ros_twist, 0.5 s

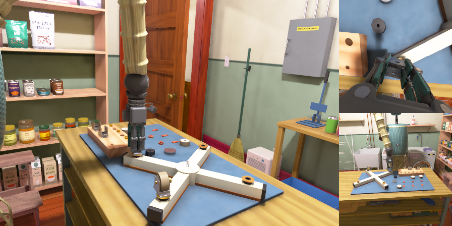R 589 -129 100, 1 0 -100, -19 -98 0, 35. Base. Camera 204 -921 449, 54 81 -25, 84 -54 5

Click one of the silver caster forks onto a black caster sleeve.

twist: {linear: {x: 0.002, y: -0.001, z: -0.008}, angular: {x: 0.00, y: 0.00, z: 0.00}}
gripper: {position: 0.048}
cmd_vel: {linear: {x: 0.000, y: 0.000}, angular: {z: 0.000}}
